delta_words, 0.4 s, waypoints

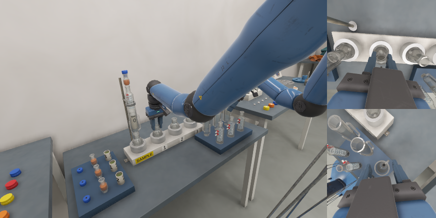R 349 385 867, -50 87 3, 6 0 100, 61. L -75 408 744, -8 98 16, 89 0 45, 31. Camera 533, -4 39 92, 100 9 0

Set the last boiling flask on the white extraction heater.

R right 0 close 28 L down 1 open 22
